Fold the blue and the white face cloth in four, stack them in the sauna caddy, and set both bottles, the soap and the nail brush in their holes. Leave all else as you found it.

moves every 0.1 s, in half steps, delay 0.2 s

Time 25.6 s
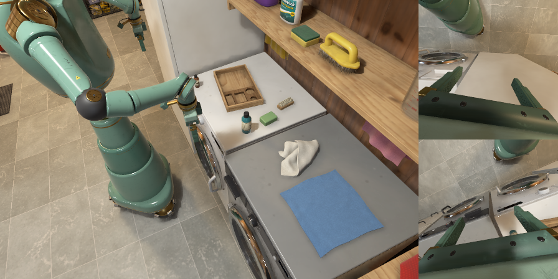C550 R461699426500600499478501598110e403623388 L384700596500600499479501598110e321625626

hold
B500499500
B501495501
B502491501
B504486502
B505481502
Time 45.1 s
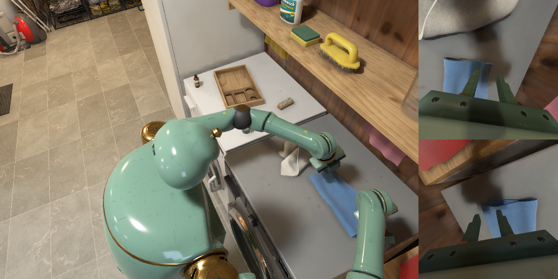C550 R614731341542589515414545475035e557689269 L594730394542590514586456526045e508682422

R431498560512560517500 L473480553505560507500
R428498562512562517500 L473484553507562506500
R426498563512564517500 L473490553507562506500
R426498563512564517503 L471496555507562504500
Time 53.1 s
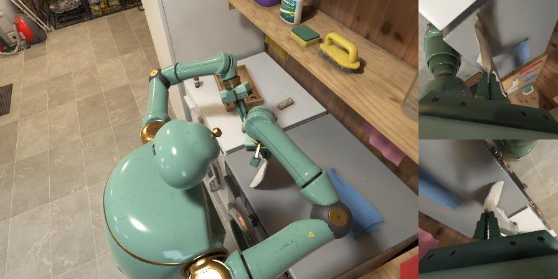C550 R527690383517597520402514513005e552660313 L512689428531580449585452476005e429669471

R484462488501448488500e500502500 L467460499480468508500
R499476496501454488500e502510498 L485474505483472504500
R523498505500464490500e505522495 L511498513487478501500
R551524520500478490500e507544495 L544526524494486501500
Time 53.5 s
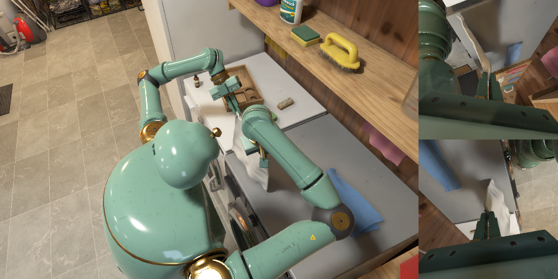C550 R524682380516595527406523476005e552660313 L505681428540574446589454504005e418668469

R573546529502490492500e504568499 L569548532498494498500
R583560533504498493500e499588504 L580562535501500494500
R587564534504502493500e492596508 L584568536504500493500
R584566536504502493500e482596514 L584568536504500493500
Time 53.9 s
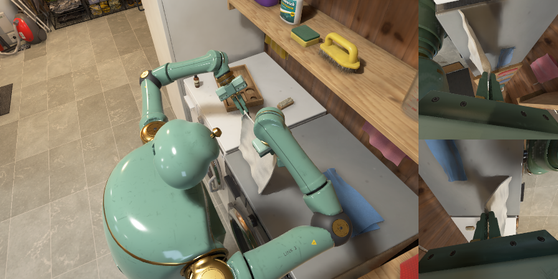C550 R535688385518594530412529463005e553668312 L515687433545571446588454513005e420669470

R584568536504502493500e474594517 L582568537506500493500
R585568534504502493500e466588521 L582570537506498493500
R585570532502502492500 L582570535504498493500
R583570533502502492500 L582572535504500493500
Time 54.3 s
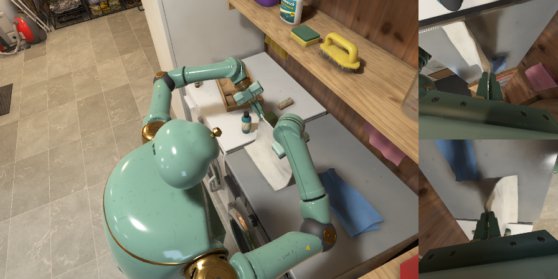C550 R552701392522592532413533463005e550688315 L533701440548570447586451512005e433673471

R583568533504502493500 L580572535506500493500e572530490
R585568534504502491500 L580572535506498493500e573528486
R585568532504500491500 L582570535506498493500
R579564530504500491500 L576568534506498493500
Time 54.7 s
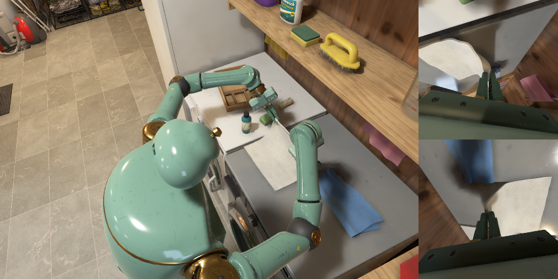C550 R570716399525591533414537464005e544700319 L550715447551569448584447511005e447680470

R571556529504502491500 L569560530
R551538520 L548542521503500495500
R525516508 L522520509503500497500
L505504503
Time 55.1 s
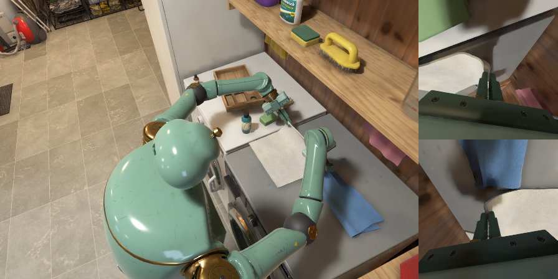C550 R585729406529589534416541464005e542699322 L565728453553567449582444511005e463687465

R500498498
hold
hold
hold
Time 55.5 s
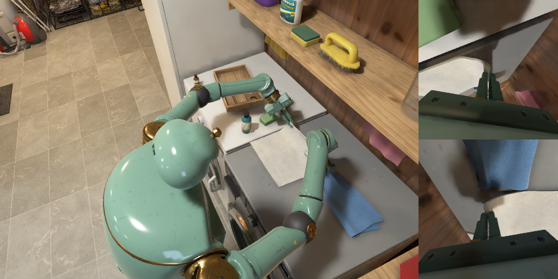C550 R587730406530589535416542465005e541698323 L567729454554567449581442510005e467688463

R485492494499500504500 L484492496509496506500
R470486489496500507500 L469486491517492514500
R458480484496502509500 L458478484522490521500
R455478481495502511500 L455476483523490524500
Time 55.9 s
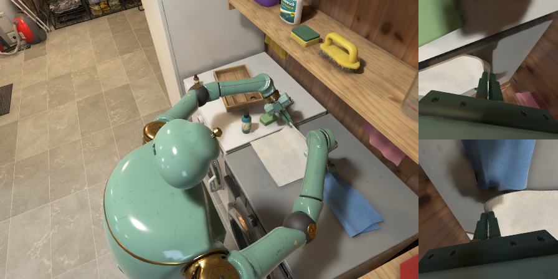C550 R585729406528590534416540465005e542699323 L566729454553571453583444510005e466687464

R455478481495500513500 L453478483525490526500
R453480481493500515500 L450480484527490527500e486452509
R445488479493502515500 L444486483526490529500
R437500477492502517500 L439496480526492531500
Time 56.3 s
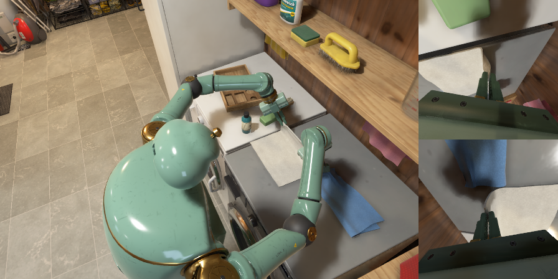C550 R576725403521592532413532464005e541700322 L556725450543585470590458508005e460679467

R430516474492500519500 L430516476524494530500
R424530472491500521500 L422530474521496532500
R418540471491502521500 L416538473521496534500
R420542471491502521500 L418540473520498531500
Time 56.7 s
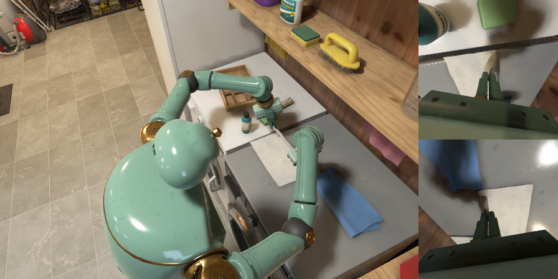C550 R563726398511596527409520463005e540704321 L543726446526596487596475508005e458672468

R434546475492500519500 L432544476514498528500
R449546480492500517500 L446546484509498523500
R468546487493500513500 L465546490504500517500
R481542492496500509525 L479540493501500513525
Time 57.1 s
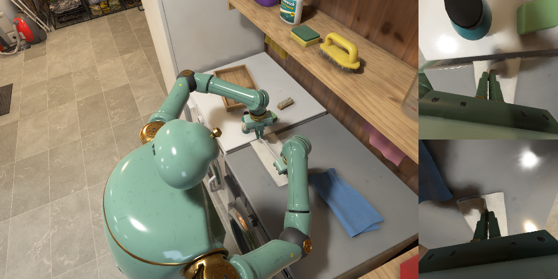C550 R548736393498598522407507463005e539711317 L528735440507600499599493508005e457672468

R491524496497500505500 L488522497
R497504497 L494504499
R496494499 L498496500
hold
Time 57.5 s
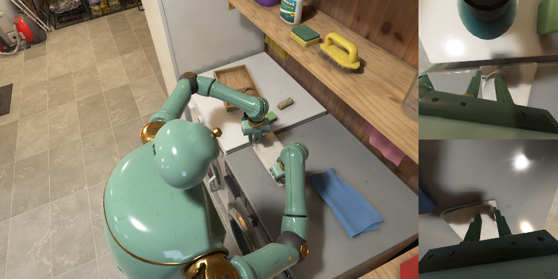C550 R545742392493598519407501464030e536715315 L525741440500600500600500508030e459674468

hold
hold
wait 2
R500466500500500500503 L500466498500500500503e500478500
R505438497500504500506 L503436497500496500506e500464500
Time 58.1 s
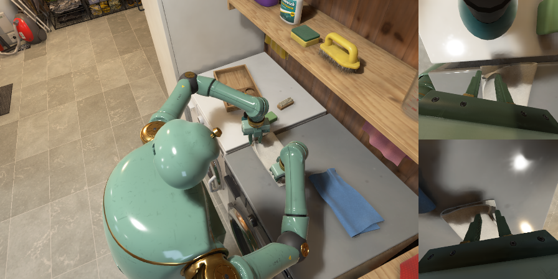C550 R545742391493598519407500464030e537715315 L525741440500600500600500508030e459674468

R519438488500516500500 L508436494498482498500e502464498
R534460479500530502504 L511460486498468498503
R551480473500544502500e524484475 L519482482497454497500
R563492467498554502503e521492470 L522494476497444495504
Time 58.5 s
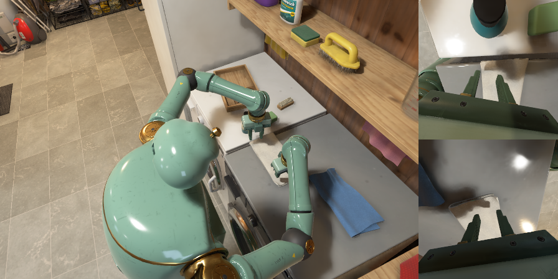C550 R546733391494598520405501468036e541709315 L525732439501600499599499513036e459668468

R568500462498560500500e520494468 L522500476497436495500
R571500459498562500504e520492466 L522500474497436495503
R571500459498564500500e518490467 L524498475495436493500
R571500459498564502504e517488471 L522500474495436493503
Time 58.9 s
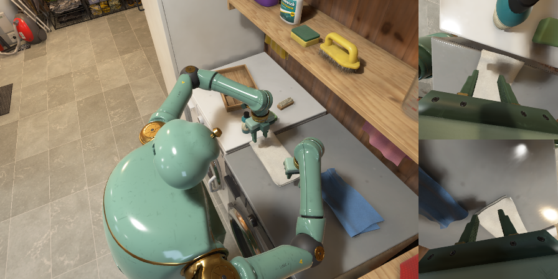C550 R559730384500598520400500504043e546706309 L529730435504600498587497550043e462666467

R571500459500562500500e514488475 L522500476497434493500
R571500457498562500504e514486476 L522500476497434495503
R569500458498564500500e513484480 L524498475495436495500
R569500458498562500503e512484484 L524500477495436493504
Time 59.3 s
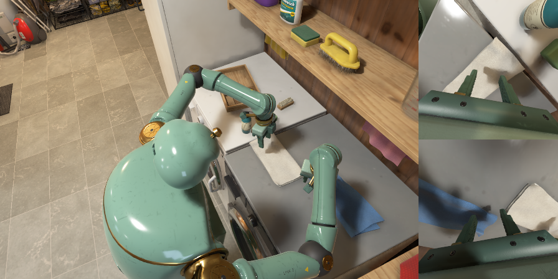C550 R574730376508598517412499548051e549704303 L534730430509600499555496584049e467664465

R567500460498560500500 L523500479497436493500
R562500463500554500500 L522500476497436493500
R548500470500544500500 L522500476497438495500
R534498479498532500500 L518500477497442495504
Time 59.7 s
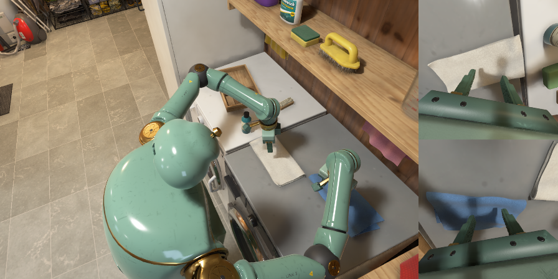C550 R588731367514598510442500582058e552700300 L539730425513599501511497599056e472661462

R517498489498516498500 L514498483497454495500
L510498490499468496500
R498500498500500500500 L505500495498482498500
hold
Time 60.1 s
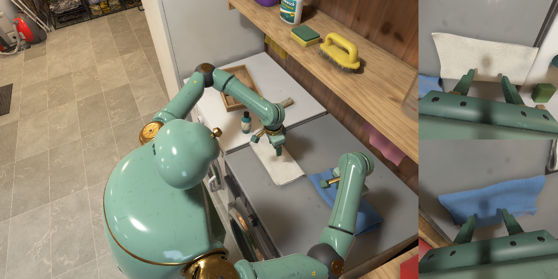C550 R596731362516599506463500593058e553698299 L544730421515599505471499596060e478659458

hold
L498498500
R500500502 L498502498
R507518506500502498500 L498518498
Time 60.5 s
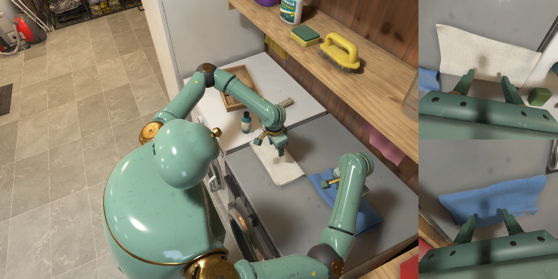C550 R596731362516599506463500593058e553698299 L544730420516599506463500593060e479658458

R514538511 L498538500500502500500
R517550514500504500500 L498548500
R517548514 L498550500500502500500
R512540509 L496540499
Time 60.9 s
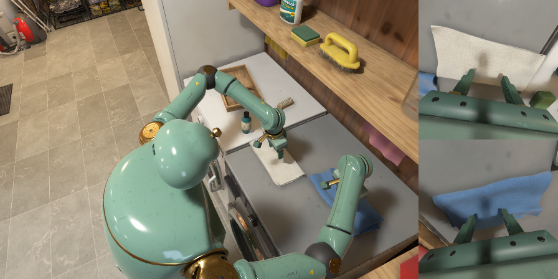C550 R598736364517598506465501593058e552699301 L544735420516599506464500593060e479660458

R505530503 L496530499
R500524502 L498524498
R498520500500500498487 L498520498500500500485
R498514500 L498514500
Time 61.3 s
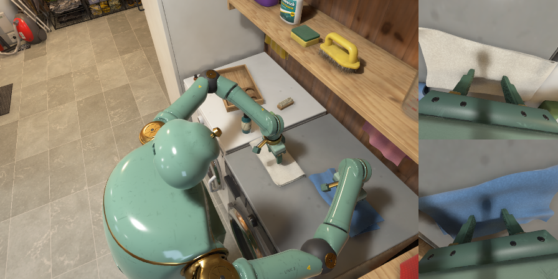C550 R600744365516599505466500594058e550701304 L544744420516599506464500593060e480665457

R500512500500502500490 L498516500500500500490
R500512500500502502490 L500516500500500500490
R500512500500500502490 L500516500500500502490
R500512500500500502490 L500516502500500502490
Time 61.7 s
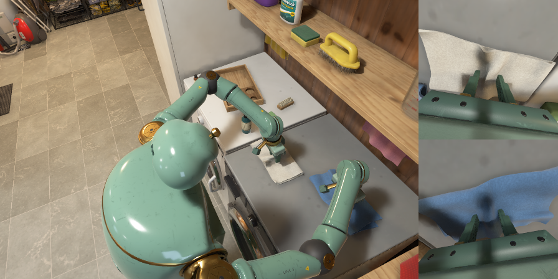C550 R600745366517598506466500594035e550702304 L544744420517598506464500593036e481666457

R502510498500500502490 L498514502500500502490
R502510498500500500490 L498514502498500502490
R502508498500500500490 L500512500498500502491
R500504498498500500491 L500508500500500500491
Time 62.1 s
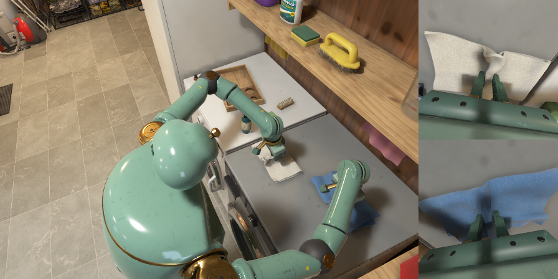C550 R600745366517598506466500594017e550702304 L544744420516598506465500594019e481666457

R500500498498500502492 L500504500500500500493
R500500500500500502494 L498504500500500502494
R500500500500500500494 L498504500500500502495
R500500500500500500495 L498506500500500500495
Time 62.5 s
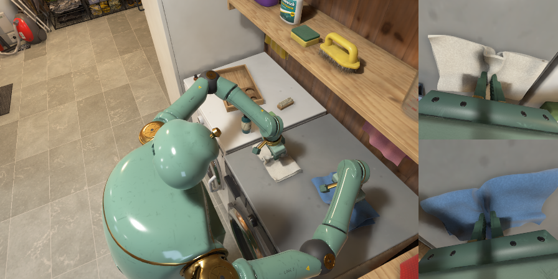C550 R600745366516598506466500594010e550702304 L544744420516598506465501594010e480666457

R500502498500500500495
R500502500500500500495
hold
hold
hold
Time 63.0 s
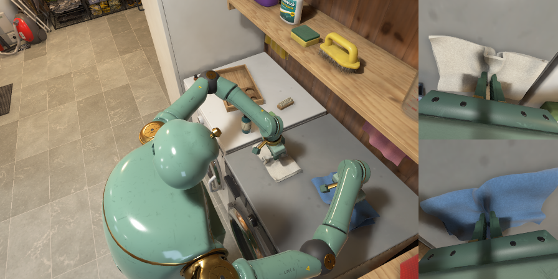C550 R600745366517598506466500594008e550702304 L544744420517598506465500594009e480666457

R491472496 L500478500500500502500
R481444492500498500500 L500448500
R474422488 L500424500
R470416487500498502500 L498416500500502500500
R468412487500496502500 L496412501500504500500e486448499
